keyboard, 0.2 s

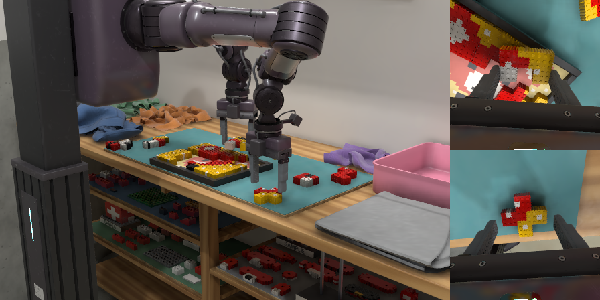R 96 483 1383, 0 100 0, 66 0 -76, 82. L 28 457 1676, 0 100 0, 93 0 -36, 70. Base. Camera 538, -1 28 96, 100 2 0

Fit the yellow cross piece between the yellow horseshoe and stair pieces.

L> d17 f8 s28 e16 x10
